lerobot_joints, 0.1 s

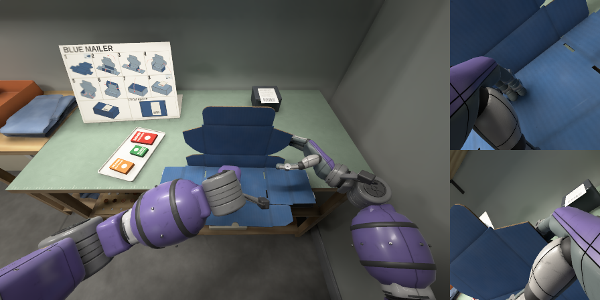R joints 19 23 8 103 102 -49 3, 475 -157 132, 13 98 -16, 99 -11 13, 75, tips 15 2 125, 21 92 125, 4 92 125, -12 92 121. L joints 56 20 -67 116 4 -93 64, 410 -23 18, -1 0 -100, -100 10 1, 83, tips 15 3 124, 21 -96 125, 4 -96 125, -12 -96 122. Torso joints 439. Base. Head 0 50. Camera 160 0 518, 64 0 -77, 0 -100 0
{"right_j1.pos": 19.0, "right_j2.pos": 22.7, "right_j3.pos": 8.0, "right_j4.pos": 103.2, "right_j5.pos": 101.9, "right_j6.pos": -49.4, "right_j7.pos": 3.0, "right_grip.pos": 78, "right_thumb_x.pos": 15.1, "right_thumb_y.pos": 2.2, "right_thumb_z.pos": 124.7, "right_index_x.pos": 21.0, "right_index_y.pos": 92.2, "right_index_z.pos": 125.4, "right_middle_x.pos": 4.0, "right_middle_y.pos": 92.1, "right_middle_z.pos": 125.3, "right_ring_x.pos": -12.5, "right_ring_y.pos": 91.6, "right_ring_z.pos": 121.4, "left_j1.pos": 55.8, "left_j2.pos": 19.5, "left_j3.pos": -67.1, "left_j4.pos": 116.5, "left_j5.pos": 3.7, "left_j6.pos": -93.2, "left_j7.pos": 64.3, "left_grip.pos": 87, "left_thumb_x.pos": 15.0, "left_thumb_y.pos": 2.7, "left_thumb_z.pos": 124.3, "left_index_x.pos": 21.0, "left_index_y.pos": -95.6, "left_index_z.pos": 125.2, "left_middle_x.pos": 4.1, "left_middle_y.pos": -95.6, "left_middle_z.pos": 124.7, "left_ring_x.pos": -12.4, "left_ring_y.pos": -96.5, "left_ring_z.pos": 121.6, "t1.pos": 439.1, "forward.pos": 0.0, "left.pos": 0.0, "turn_left.pos": 0.0, "pan.pos": 0.0, "tilt.pos": 50.0}

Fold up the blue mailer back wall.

{"right_j1.pos": 27.7, "right_j2.pos": 27.6, "right_j3.pos": 1.7, "right_j4.pos": 98.0, "right_j5.pos": 95.0, "right_j6.pos": -48.0, "right_j7.pos": 18.7, "right_grip.pos": 78, "right_thumb_x.pos": 15.2, "right_thumb_y.pos": 1.4, "right_thumb_z.pos": 124.9, "right_index_x.pos": 21.5, "right_index_y.pos": 92.1, "right_index_z.pos": 125.5, "right_middle_x.pos": 3.9, "right_middle_y.pos": 92.3, "right_middle_z.pos": 125.3, "right_ring_x.pos": -12.5, "right_ring_y.pos": 92.6, "right_ring_z.pos": 121.4, "left_j1.pos": 55.6, "left_j2.pos": 19.5, "left_j3.pos": -66.9, "left_j4.pos": 115.6, "left_j5.pos": 4.8, "left_j6.pos": -92.7, "left_j7.pos": 64.1, "left_grip.pos": 87, "left_thumb_x.pos": 15.0, "left_thumb_y.pos": 2.2, "left_thumb_z.pos": 123.8, "left_index_x.pos": 21.1, "left_index_y.pos": -96.5, "left_index_z.pos": 125.3, "left_middle_x.pos": 4.5, "left_middle_y.pos": -96.3, "left_middle_z.pos": 125.6, "left_ring_x.pos": -12.5, "left_ring_y.pos": -96.9, "left_ring_z.pos": 121.6, "t1.pos": 438.8, "forward.pos": -0.1, "left.pos": 0.2, "turn_left.pos": 0.0, "pan.pos": 0.0, "tilt.pos": 50.0}
